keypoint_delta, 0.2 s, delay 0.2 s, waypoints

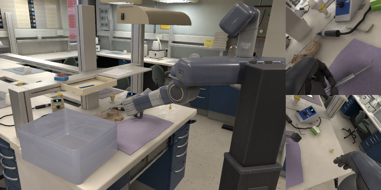R 258 398 1312, 0 100 0, -18 0 98, 96, tips 15 -12 123, 21 106 124, 4 106 125, -13 107 122, -28 104 102. L -21 630 1373, 0 100 0, 71 0 -70, 0, tips 18 -35 107, 19 -53 108, 6 -44 70, -9 -40 61, -21 -40 55. Camera 650, 1 31 95, 100 -3 0

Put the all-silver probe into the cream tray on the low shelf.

R500499500499501500499501500 L490440490503500497497500503t501494498i501506497m500500496r500500497l500500499
